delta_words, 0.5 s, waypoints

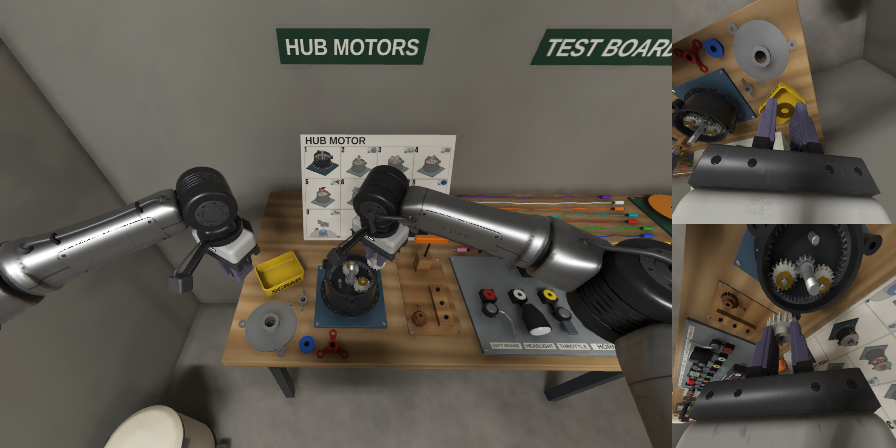R 89 443 343, 10 99 10, -74 1 68, 17. L -190 427 297, 0 100 0, -86 0 51, 19. Base. Head 0 46. Camera 610, 0 72 70, 100 0 0

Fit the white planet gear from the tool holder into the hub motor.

R left 72 up 18 near 16 tipaway 1 cw 17 close 17 L right 0 close 19 B500500500
